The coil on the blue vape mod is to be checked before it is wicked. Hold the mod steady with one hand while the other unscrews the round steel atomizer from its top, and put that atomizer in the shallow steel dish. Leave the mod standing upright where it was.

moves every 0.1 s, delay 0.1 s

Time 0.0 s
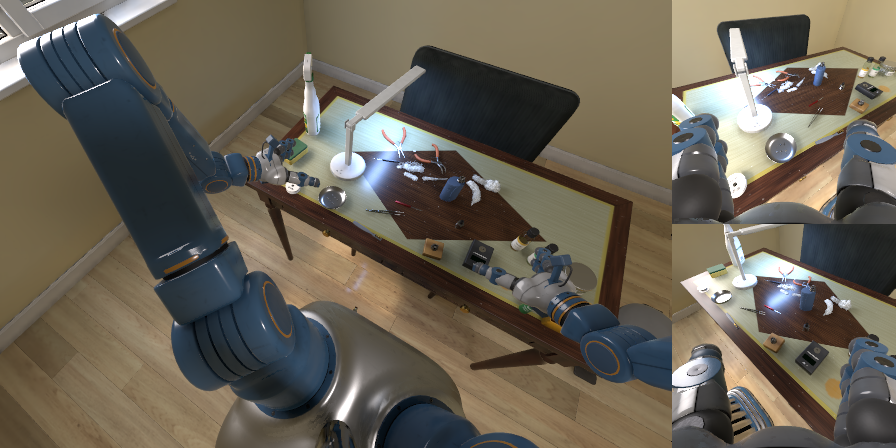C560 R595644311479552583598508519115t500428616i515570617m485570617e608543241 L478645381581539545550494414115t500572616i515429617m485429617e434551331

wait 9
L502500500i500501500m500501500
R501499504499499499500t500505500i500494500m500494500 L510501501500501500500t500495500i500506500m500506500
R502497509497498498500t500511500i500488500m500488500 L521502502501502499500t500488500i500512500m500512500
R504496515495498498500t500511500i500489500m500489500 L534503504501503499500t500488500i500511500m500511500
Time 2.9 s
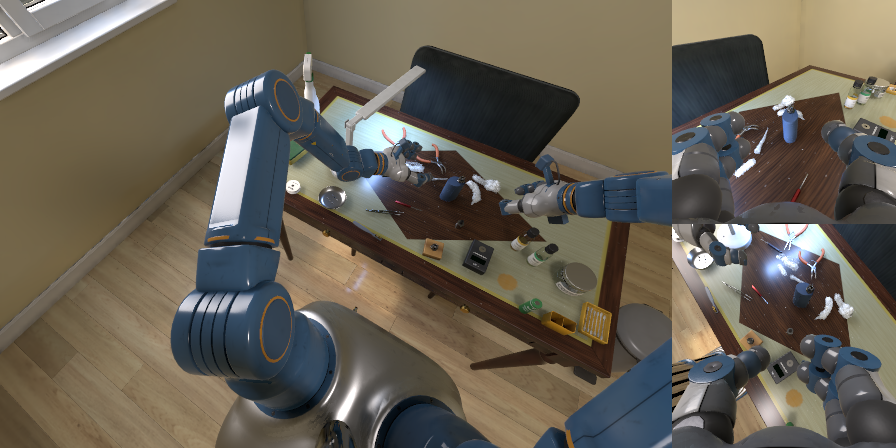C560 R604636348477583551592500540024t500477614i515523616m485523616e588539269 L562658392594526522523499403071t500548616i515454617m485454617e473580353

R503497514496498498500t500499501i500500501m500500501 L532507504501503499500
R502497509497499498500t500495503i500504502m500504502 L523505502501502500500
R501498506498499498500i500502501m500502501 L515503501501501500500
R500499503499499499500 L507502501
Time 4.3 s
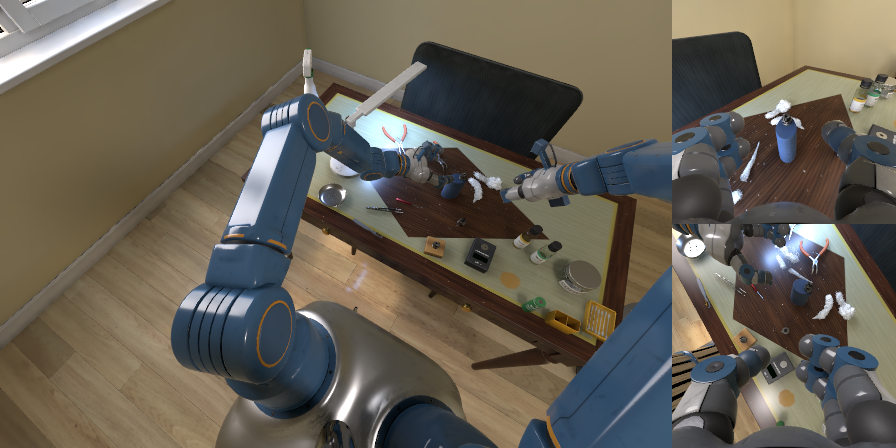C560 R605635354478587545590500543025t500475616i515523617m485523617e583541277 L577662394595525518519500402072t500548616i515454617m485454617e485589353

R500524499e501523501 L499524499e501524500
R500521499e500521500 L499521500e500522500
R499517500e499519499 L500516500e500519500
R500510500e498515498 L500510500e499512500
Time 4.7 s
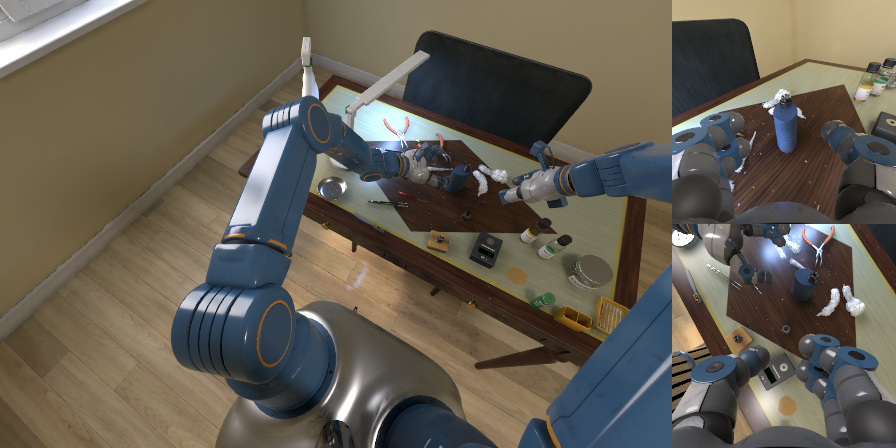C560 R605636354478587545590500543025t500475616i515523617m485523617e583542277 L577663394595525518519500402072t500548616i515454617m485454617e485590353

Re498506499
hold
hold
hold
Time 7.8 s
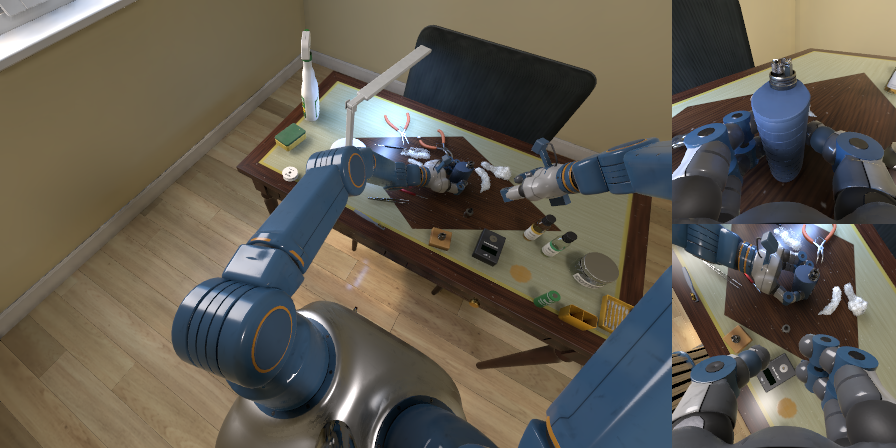C560 R605635354478587545590500543025t500475616i515523617m485523617e583542277 L595678397595524520520500402034t500529615i515473617m485472617e502613347

R493502506495503499500 L498490498
R489504510492505498500 L495484493
R487505513491507497500 L491482486
R486505514490507497500 L487486477
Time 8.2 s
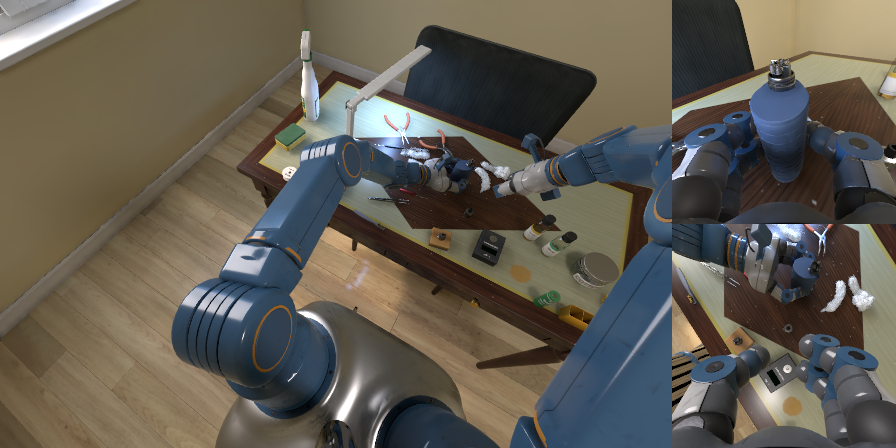C560 R602636357482591538592502538025t500475616i515523617m485523617e578543281 L593673395595524520520500402033t500528615i515473617m484473617e499608348

R487505514490507497500 L484492470
R488507513490508497500 L483497468
R488507512490508497500 L483500468e486487504
R489508511490507496500 L485504471
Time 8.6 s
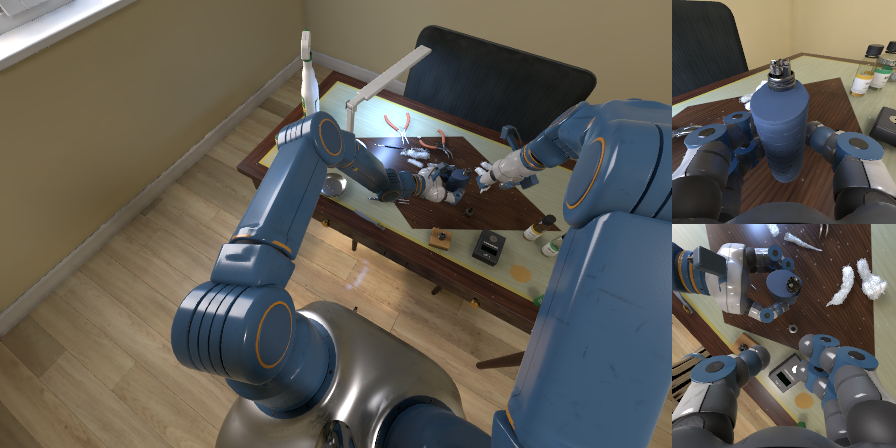C560 R597639363490596525596503527025t500475616i515523617m485523617e567549291 L587671382595524520521500402033t500528615i515473617m484473617e490599352

R489509511490507497500 L487509476
R487515513489507497500 L491514483
R486520516490507497500 L495515491
R487521514491506498500 L498511497
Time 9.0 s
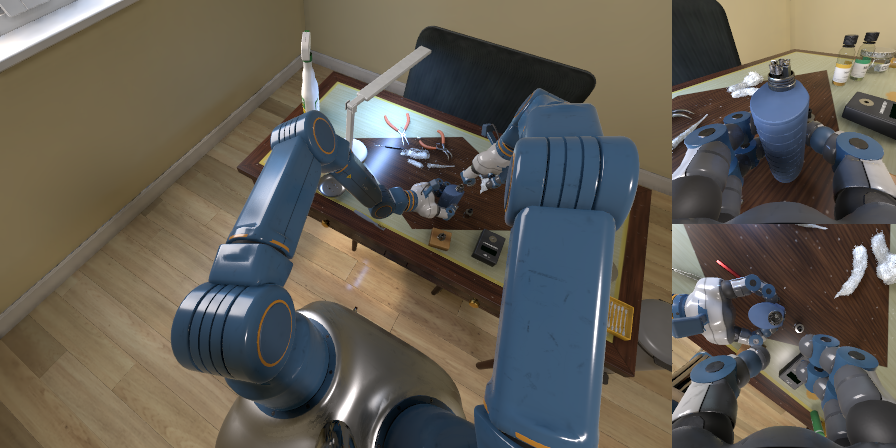C560 R591645369497599510599502516025t500475616i515523617m485523617e559560299 L582676373595524520520500402033t500528615i515473617m484473617e487599353

R491518510493505498500 L500506499
R494514506495503498500 L500502499
R496510503497502499500
R498505502
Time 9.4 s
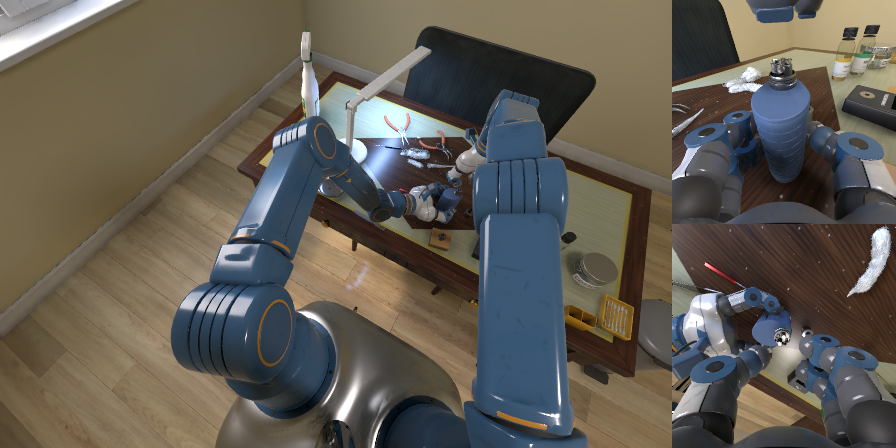C560 R588653373500600500600500510025t500475616i515523617m485523617e558575305 L582678373595524520520500402033t500528615i515473617m485473617e488602353

hold
R500499500500500500500
hold
hold
R499504499
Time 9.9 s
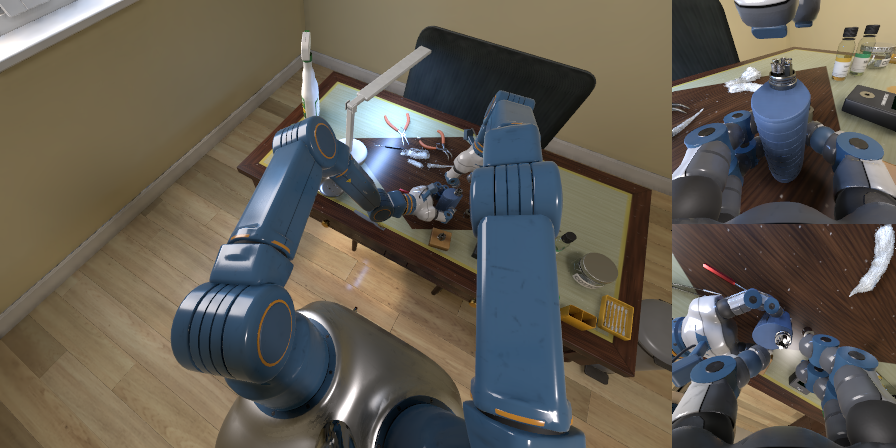C560 R588653374500600500600500509025t500475616i515523617m485523617e558577306 L582678373595524520520500402033t500528615i515473617m485473617e487601353

R499508499
R499513499
R499515500
R499514500
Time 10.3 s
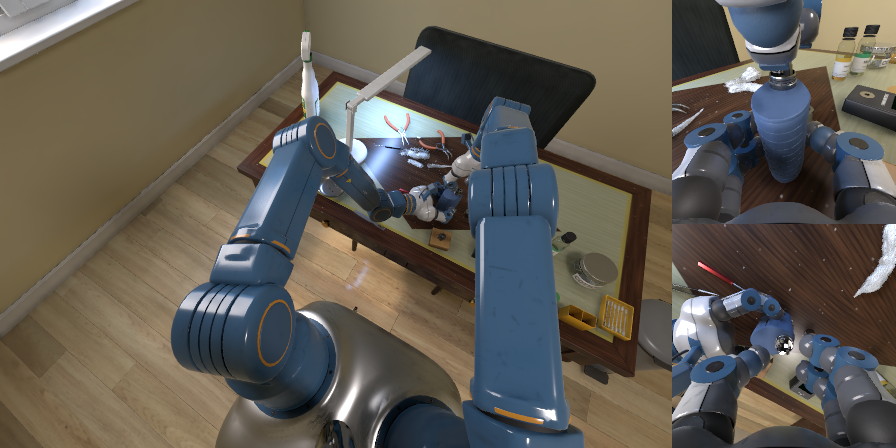C560 R587658374500600500600500509025t500475616i515523617m485523617e558579306 L582678373595524520520500402033t500528615i515473617m485473617e487601353

R500510500
R500507499
R500504500
hold
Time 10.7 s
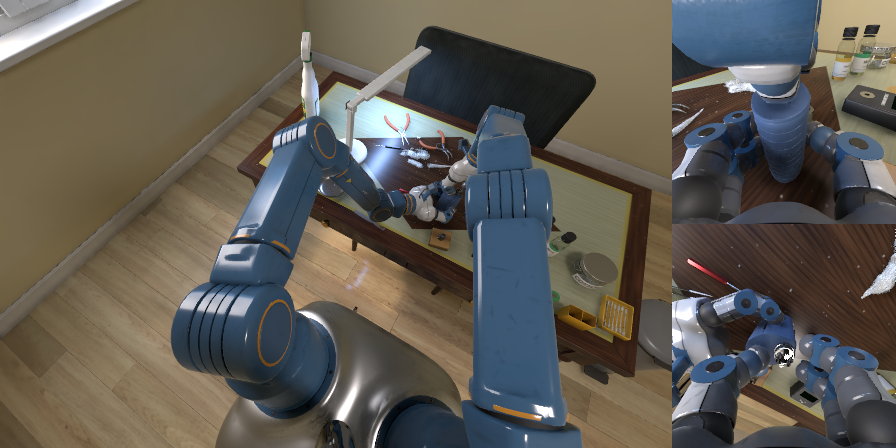C560 R587662374500600500600500509025t500475616i515523617m485523617e558582307 L582678373595524520520500402033t500528615i515473617m485473617e487601353

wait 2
R500499500
R500497500500502500500
R499497500500513500500
R499498500500526500500
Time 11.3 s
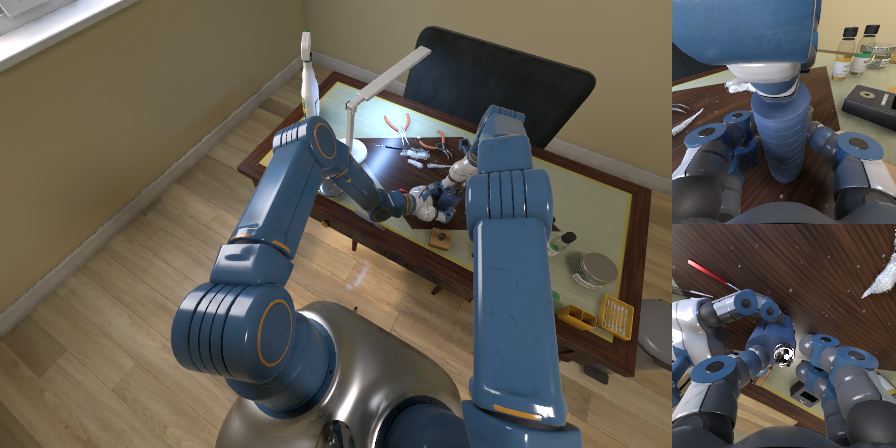C560 R587661374500600500600500508025t500475616i515523617m485523617e558582307 L582678373595524520520500402033t500528615i515473617m485473617e487601353

R500499499500538500500
R500499500500546500500
R500500500500549500500
R500500500500550500500e492505501
